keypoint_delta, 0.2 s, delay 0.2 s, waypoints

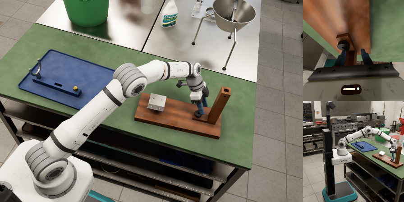R 355 1044 756, 42 85 -32, 40 14 90, 47. Base. Camera 1124, 8 80 60, 100 -10 0

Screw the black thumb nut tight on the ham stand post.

R486490473519508523499501541 B500500500
